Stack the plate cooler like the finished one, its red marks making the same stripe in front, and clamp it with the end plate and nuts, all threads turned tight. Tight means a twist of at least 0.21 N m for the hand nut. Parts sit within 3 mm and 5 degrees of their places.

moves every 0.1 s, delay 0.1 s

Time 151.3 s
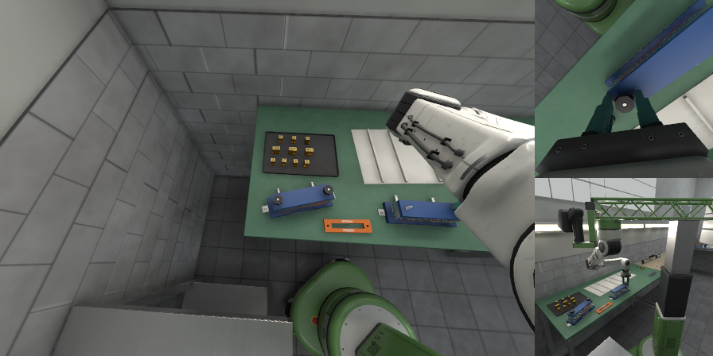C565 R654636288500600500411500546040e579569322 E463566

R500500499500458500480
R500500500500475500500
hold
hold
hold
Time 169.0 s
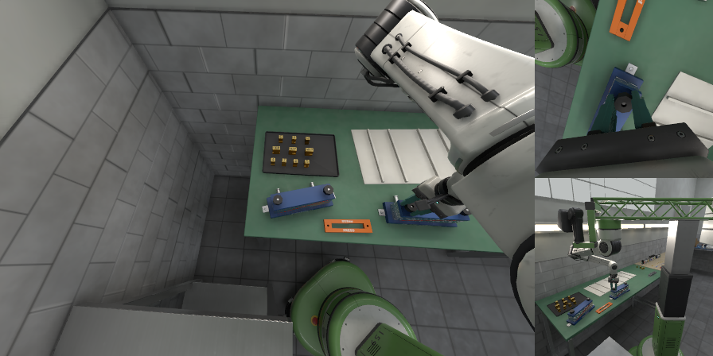C565 R611635291500600500456500590029e552541337 E463566

R501500499500556499500e525472504
R501500499500557499500
R501500499500557499500e527476499
R501500499500557499500
R501500499500557499500e528477498
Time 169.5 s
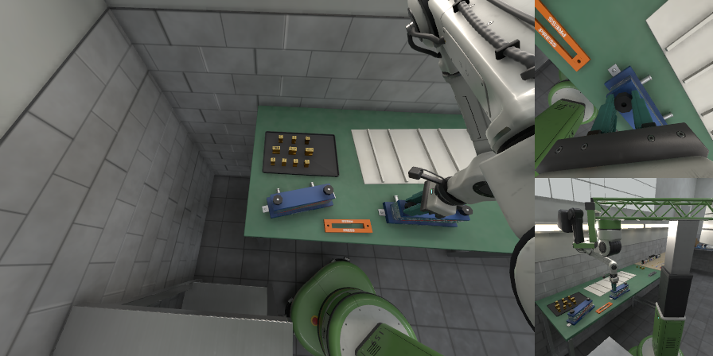C565 R611634291500600500554500584029e566526339 E463566

R501500499500557500500e518485498
R501500498500557500500e507496499
R501500498500557499500e504498500
R501500498500557500500e503499500
R500500498500557500500e501500501
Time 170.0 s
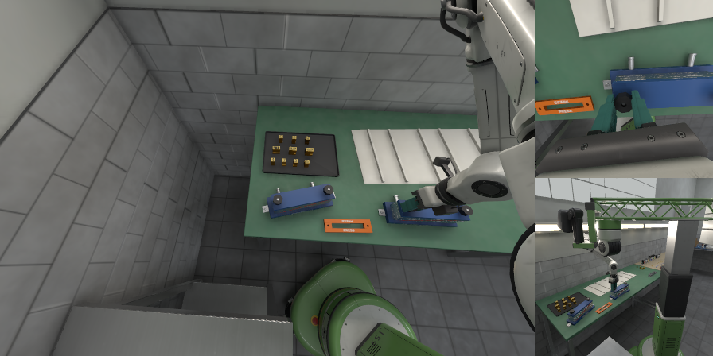C565 R612635291500600501600500497029e574519338 E463566

R500500498499557500500e501500500
R500500498499557500500e502499500
R500500498500557500500e499502501
R500500499500557500500e497503501
R500501499500555500500e501501500
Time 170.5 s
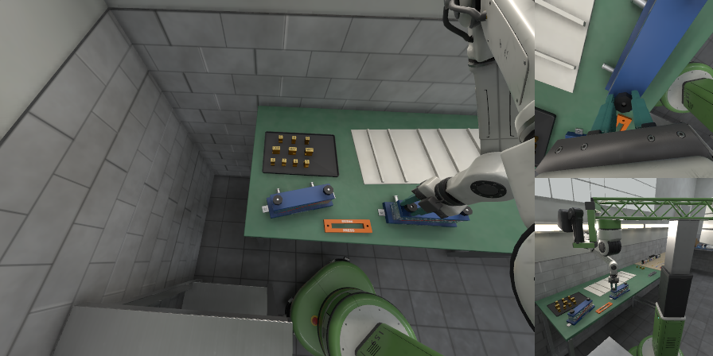C565 R612635291500600501549500413029e575519337 E463566

R500501499500550500500e499502501
R500501499499541500511
R500501499499524500500
R500501499500509500500
hold
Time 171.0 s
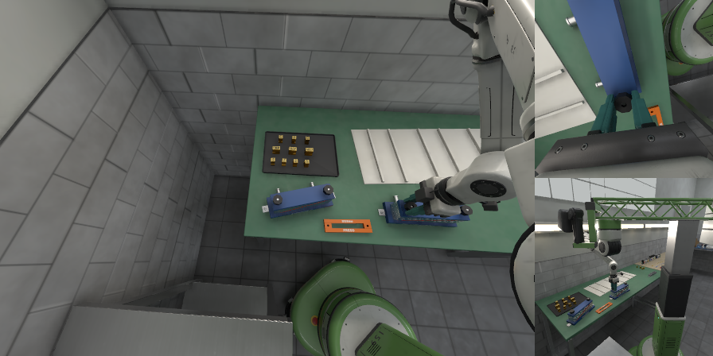C565 R612635291500600500482500402029e576517337 E463566

hold
hold
hold
hold
R500499500500483500500
R499499500500465501500e469527505
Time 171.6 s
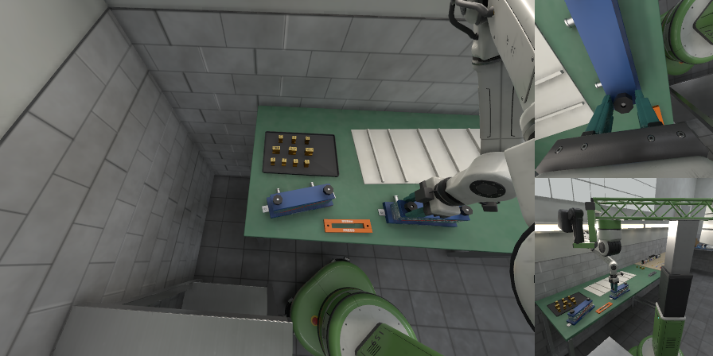C565 R612635291500600500484500401040e576518337 E463566

R499500500500450500500
R500500500500443500500
R501500500500440500500
R500500500500439500500
R500500500500439500500
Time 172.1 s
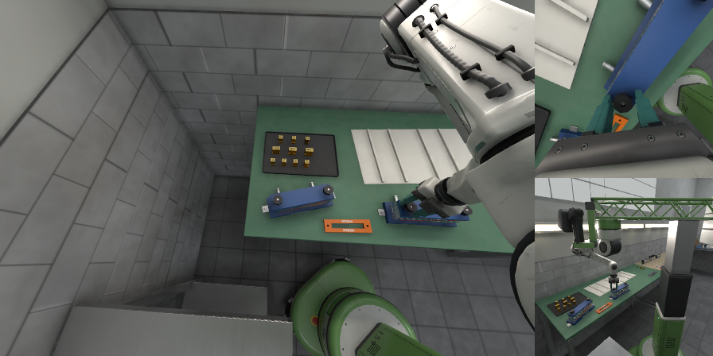C565 R612635291500600500571500430040e559533338 E463566

R500500500500439500500e477530492
R500500500501439500500
R500500500500439500500
R500500500500439500500
R500500500500439501500e481533484
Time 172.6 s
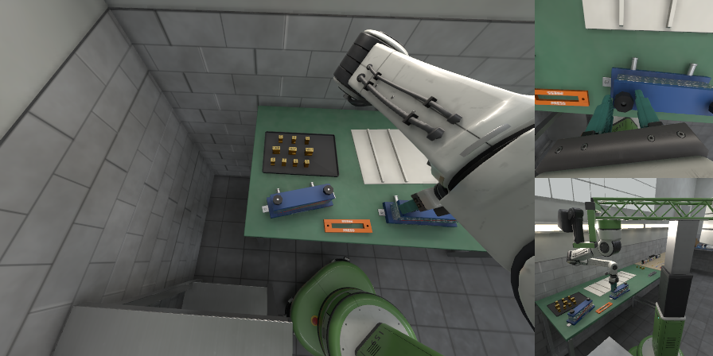C565 R612635291501600500594500533040e546550334 E463566

R500500499500439501500
R500500500500439500500
R500500500500441500500e486530480
R500500500501443500500e491524483
R501500500501443500500
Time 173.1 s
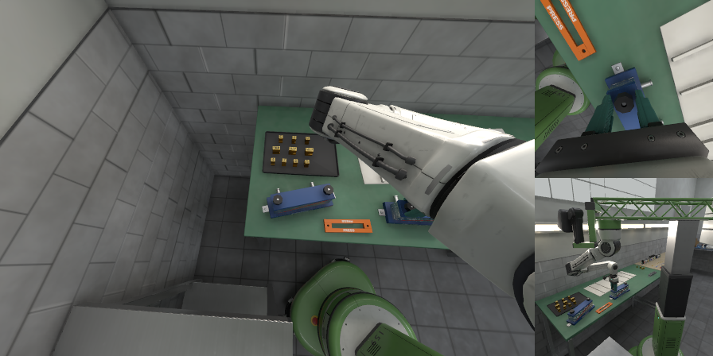C565 R612635291500600500515500599040e536567324 E463566

R500500499500441500500
R500499499500439500500e490535467
R500499500500439500500
R500500500500439500500
R500500500500439500500e499533460
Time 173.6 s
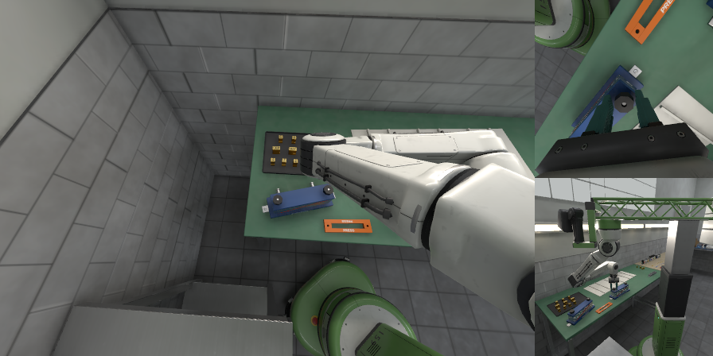C565 R611635291500600500419500559040e531584309 E463566

R500500500500439501500
R500500500500440500500e505528459
R500500499500445500500e503515476
R500500500500453500480e501500499
R500500500500471500500e499495508
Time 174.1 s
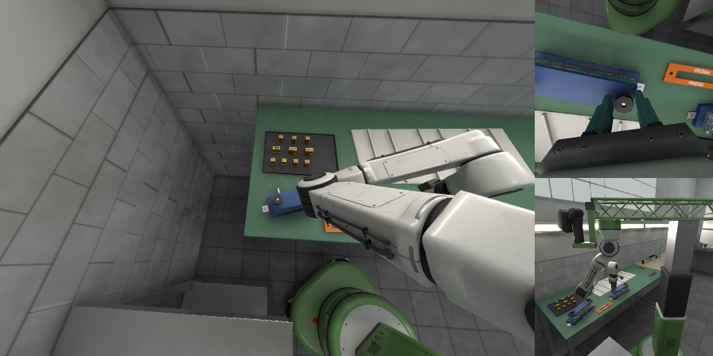C565 R612635291500600500409500459040e531598289 E463566

R500500500500488500500
hold
hold
hold
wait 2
R500500500500517500500e498486521
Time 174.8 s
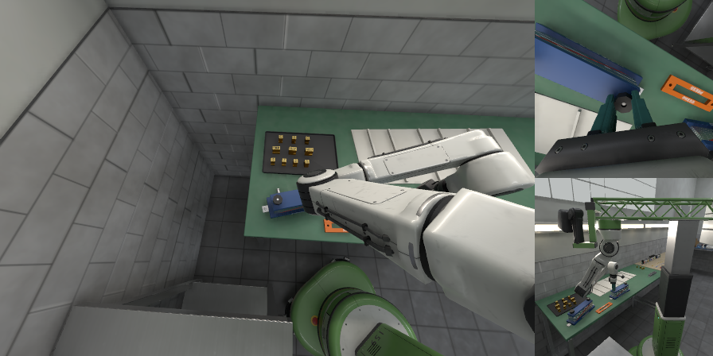C565 R612635291500600500418500443029e531597291 E463566

R500500500500536500500
R500500500500550500500
R500500500500557500500e502467540
R500500500500561500500
R500500500500562500500
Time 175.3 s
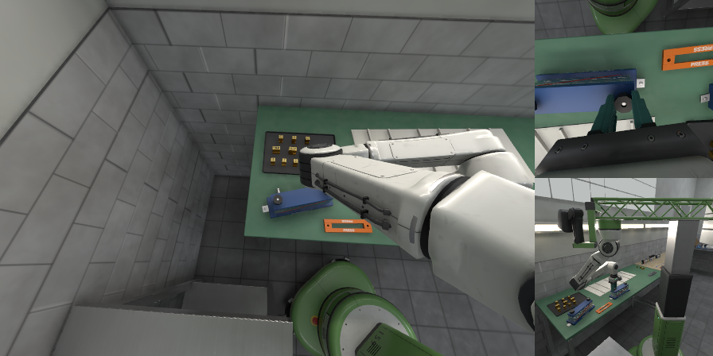C565 R612635291500600500400500505029e530586306 E463566

R500500500500561500500e511463536
R500500500500561500500
R501500500500561500500
R501500499500561500500e517464526
R501500499500561499500
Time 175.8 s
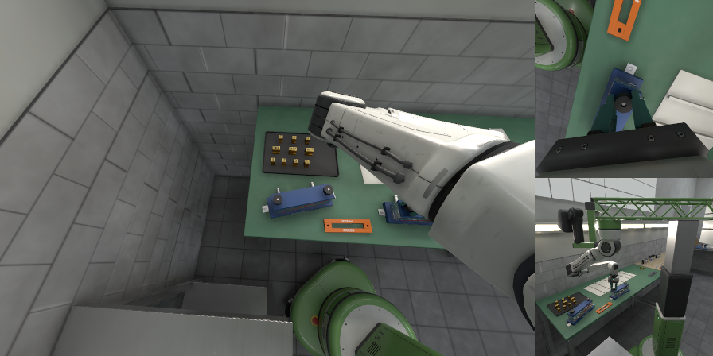C565 R611635291500600500460500592029e536567324 E463566

R501500499500561499500e520464521
R501500499500561500500
R501500499500562500500
R501500499500562499500e523466513
R501500499500561500500
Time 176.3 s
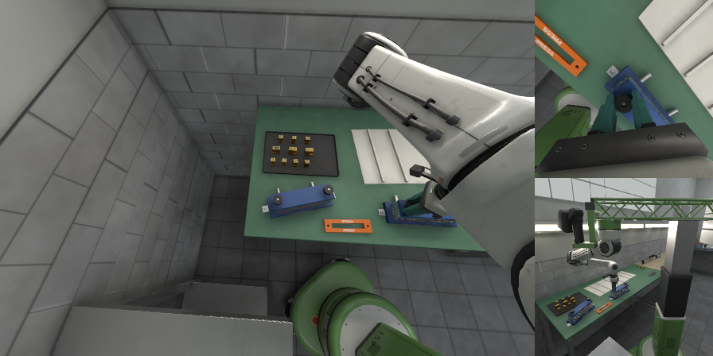C565 R611635291500600500564500577029e547549334 E463566

R501500499500561500500
R501500499499561500500e526470506
R500500499499561500500
R500500499500561500500e529471502
R500500499500561500500
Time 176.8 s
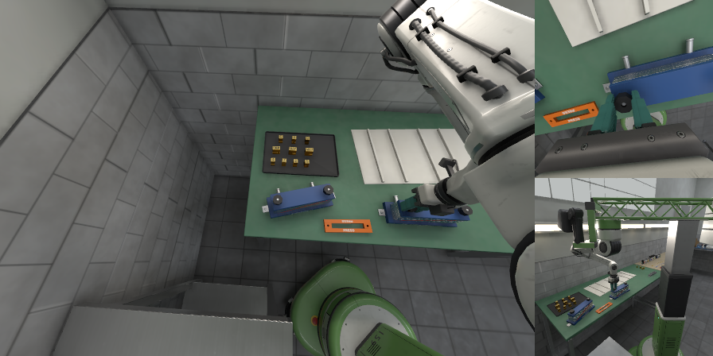C565 R611635291500600500597500477029e560532338 E463566

R500500499500562500500e531471498
R500500499500562500500
R500500499500560500500
R500500499500553500500e510493498
R500500499500544500511e500500500
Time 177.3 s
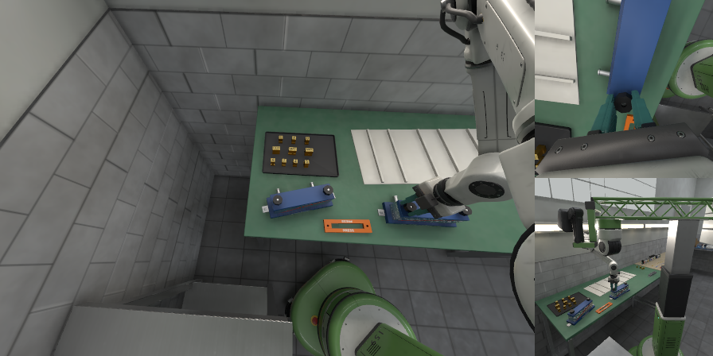C565 R612636291500600500523500403029e576518337 E463566

R500500499500526500500
R500500499500510500500
hold
hold
hold
